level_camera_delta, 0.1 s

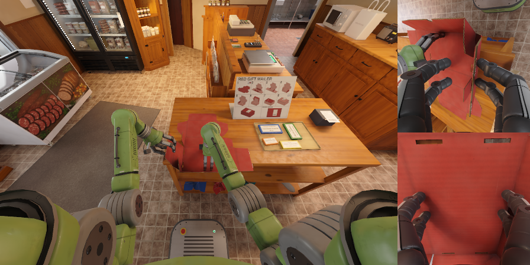R 54 726 381, -1 100 0, 0 0 -100, 121, tips 19 -68 146, 18 68 147, -18 68 147, -18 -68 146. L -150 583 355, 52 85 -1, -85 52 1, 40, tips 19 28 147, 18 -28 146, -18 -28 146, -18 28 146. Base. Head 0 52. Camera 1601, 0 78 62, 100 0 0

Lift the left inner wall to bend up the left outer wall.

R501511497500500499496t500500500i500496502m500499501r500500501 L541489512500500507499t500499500i500499501m500500500r500499500 B500500500
